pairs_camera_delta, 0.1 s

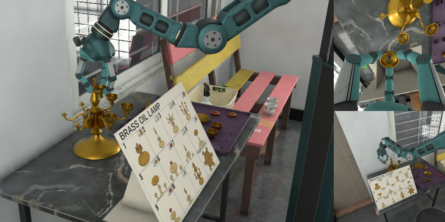R -197 -69 1246, -2 90 44, 95 -12 30, 36, tips 0 -26 152, 22 13 152, -23 14 152. Base. Camera 718, 3 -92 -40

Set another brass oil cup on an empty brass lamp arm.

position x=-6 y=+4 z=+2 rotation rx=-0.1 ry=+0.1 rz=-0.4 grip=-15 thumb thumb_x=+0 thumb_y=+6 thumb_z=-3 index index_x=-8 index_y=-6 index_z=-3 middle middle_x=+7 middle_y=-7 middle_z=-4 | base forward=+40 left=-1 turn_left=-3.1
